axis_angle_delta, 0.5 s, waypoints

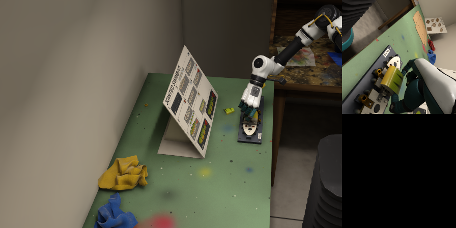R 447 -307 48, 35 2 -94, -3 100 1, 29, tips 17 17 111, 16 76 111, 6 46 62, -10 43 56, -22 42 51. Base. Camera 412 1144 1226, 19 -76 -63, -98 -20 -5

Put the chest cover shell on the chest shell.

position: 0.1 0.0 -1.1; rotation: -0.46 -0.51 -0.72 0.6; gripper: 1.4; thumb: 0.0 0.9 -0.2; index: 0.1 -0.9 -0.2; middle: 0.0 0.0 0.0; ring: 0.0 0.0 0.0; little: 0.1 -0.1 0.1
base: 0.0 0.0 0.0
